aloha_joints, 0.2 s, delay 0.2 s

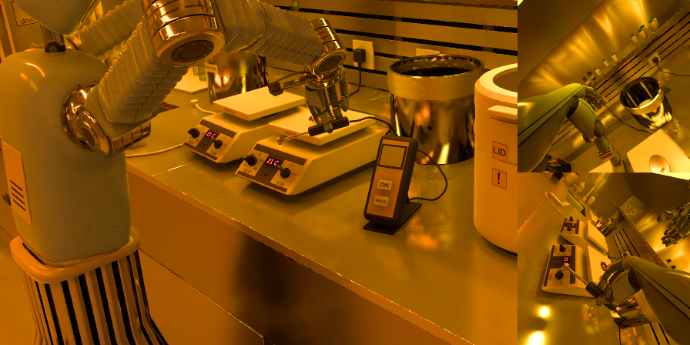R joints 17 127 -22 117 -11 32 99, 444 -275 169, 18 -11 -98, 54 84 0, 12, tips 16 74 126, 25 103 127, 6 103 127, -11 102 121, -28 102 106. L joints 114 19 -44 68 48 -105 59, 586 -117 373, 0 0 -100, -100 0 0, 108, tips 16 -23 126, 25 -155 127, 6 -155 127, -11 -156 122, -28 -156 103. Torso joints 382. Camera -377 -1237 589, 52 77 -37, 80 -59 -11
[1.990, 0.331, -0.760, 1.186, 0.846, -1.835, 1.030, 1.00, 0.016, -0.023, 0.126, 0.025, -0.155, 0.127, 0.006, -0.155, 0.127, -0.011, -0.156, 0.122, -0.028, -0.156, 0.103, 0.295, 2.223, -0.378, 2.051, -0.196, 0.561, 1.736, 0.11, 0.016, 0.074, 0.126, 0.025, 0.103, 0.127, 0.006, 0.103, 0.127, -0.011, 0.102, 0.121, -0.028, 0.102, 0.106, 0.382]

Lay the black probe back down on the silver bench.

[1.989, 0.331, -0.760, 1.187, 0.845, -1.835, 1.031, 1.00, 0.016, -0.023, 0.126, 0.025, -0.155, 0.127, 0.006, -0.155, 0.127, -0.011, -0.156, 0.122, -0.028, -0.156, 0.103, 0.375, 2.147, -0.688, 2.085, -0.132, 0.575, 1.538, 0.00, 0.017, 0.092, 0.118, 0.023, 0.090, 0.123, 0.007, 0.097, 0.125, -0.011, 0.099, 0.120, -0.028, 0.102, 0.106, 0.382]
